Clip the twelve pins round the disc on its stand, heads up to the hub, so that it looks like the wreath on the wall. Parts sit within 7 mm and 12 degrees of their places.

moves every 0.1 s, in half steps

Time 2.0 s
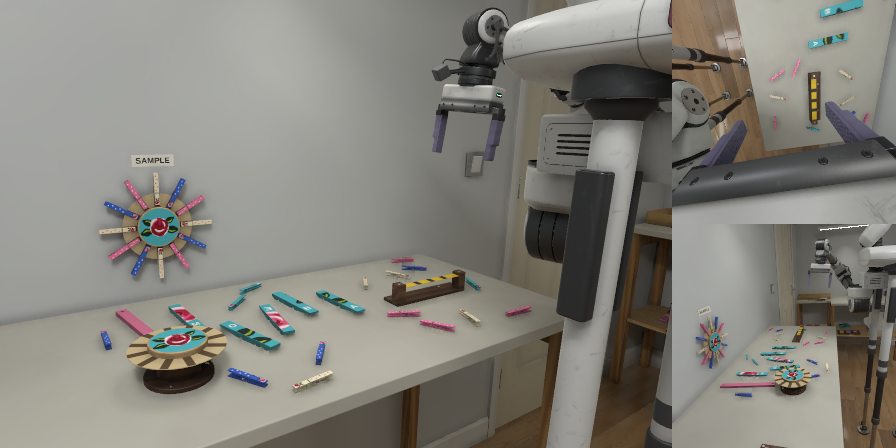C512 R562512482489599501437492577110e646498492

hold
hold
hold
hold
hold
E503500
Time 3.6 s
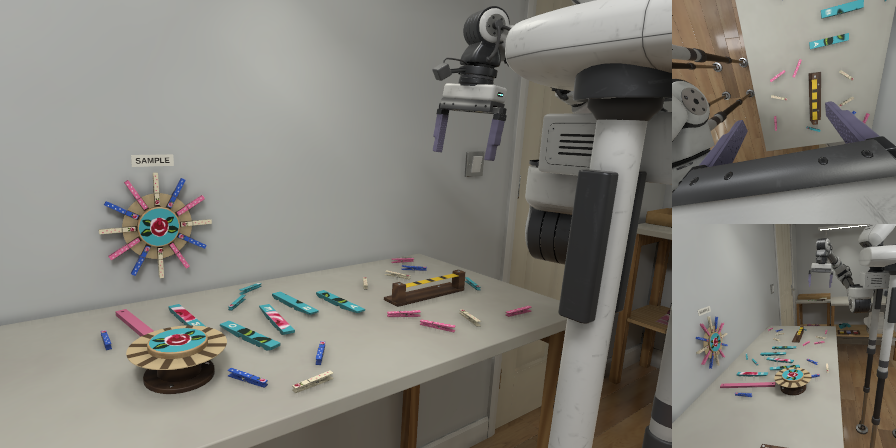C512 R562512481489599501437492577110e646498491

hold
hold
hold
R482518524503520501460
R465538549506542501460
R450556570509562503460e488484500
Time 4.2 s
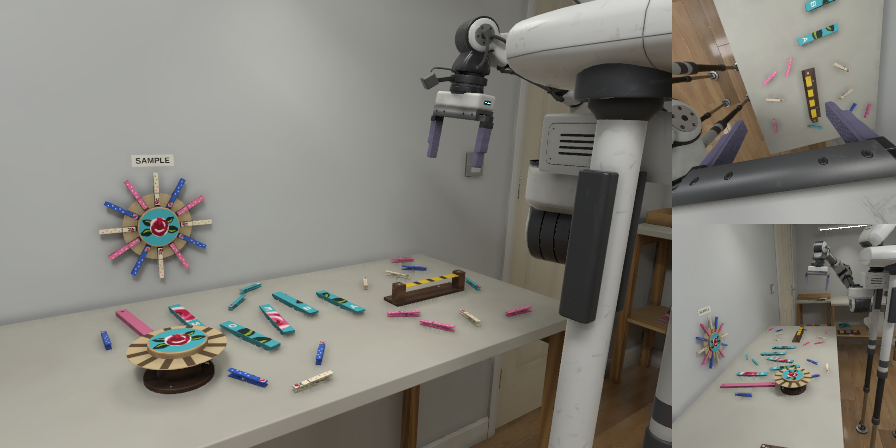C512 R557517487489599505451490587110e646497491

R444564579512570507500e479492511
R439572585513576513460e475500521
R436576589514578517460e470516534
R436578589511580521460e461534549
R435582587505580523460e454550558
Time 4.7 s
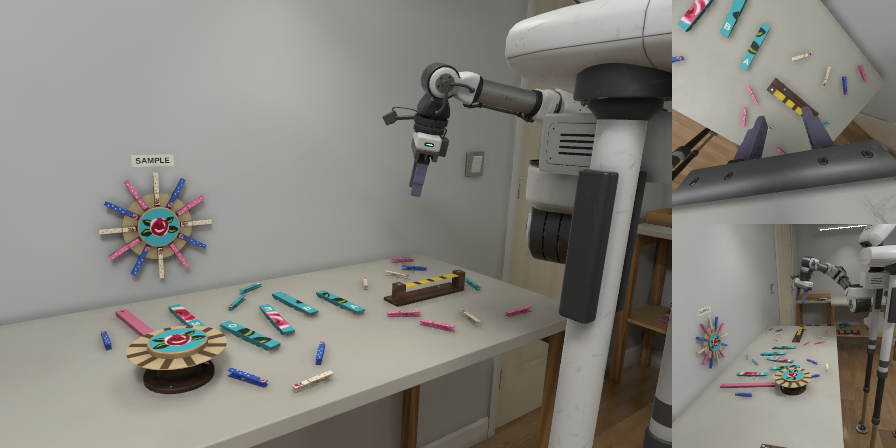C512 R544533506487597521509480598049e639498497

R435586587501582523471e451550556
R435590587497582521500e447534547
R437592586496582519500e441520538
R439596583495582515500e434516538
R443602578497582514500
